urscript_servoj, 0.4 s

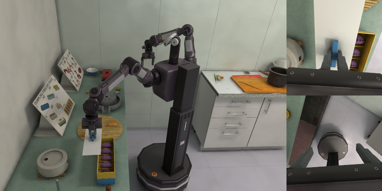R joints 162 7 -143 107 -31 58 -173, 439 -63 244, 0 0 -100, 0 -100 0, 110. L joints 26 137 -110 69 -25 61 -157, -112 758 157, 0 0 -100, -49 -87 0, 13. Torso joints 646. Base. Camera -1107 1190 1055, 68 -54 -50, -59 -80 6
servoj([2.8236, 0.1179, -2.4926, 1.8747, -0.5456, 1.0082, -3.0134]) # right
rq_move(0) # right
servoj([0.4591, 2.3987, -1.9213, 1.2010, -0.4365, 1.0694, -2.7330]) # left
rq_move(224) # left
set_torso([0.646])
set_base([0.000, 0.000, 0.0000])

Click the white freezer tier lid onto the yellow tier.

servoj([2.8228, 0.1169, -2.4948, 1.8719, -0.5456, 1.0101, -3.0158]) # right
servoj([0.6666, 2.2483, -2.2528, 0.8434, -0.2732, 1.2267, -2.7484]) # left
rq_move(235) # left
set_base([0.000, 0.000, -0.0001])
